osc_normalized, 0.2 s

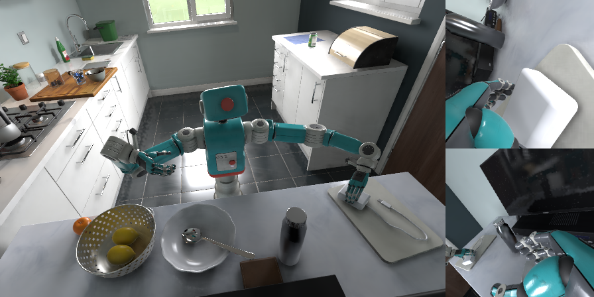R 330 -180 698, -28 93 -24, 96 25 -16, 44, tips 10 4 82, 14 58 83, 3 58 83, -9 58 80, -18 57 73. L 349 432 441, 24 8 -97, -54 84 -6, 63, tips 10 17 76, 14 -78 77, 3 -79 77, -9 -80 75, -18 -75 63. Camera 858 -58 1129, -79 5 -62, 12 99 -7

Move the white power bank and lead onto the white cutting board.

[0.000, 0.000, 0.000, 0.000, 0.000, 0.000, -0.38, 0.000, 0.000, 0.000, 0.000, 0.000, 0.000, 0.000, 0.000, 0.000, 0.000, 0.000, 0.000, 0.000, 0.000, 0.000, -0.005, -0.002, 0.070, 0.038, -0.002, 0.028, -1.00, 0.000, 0.000, 0.000, 0.000, 0.000, 0.000, 0.000, 0.000, 0.000, 0.000, 0.000, 0.000, 0.000, 0.000, 0.000]
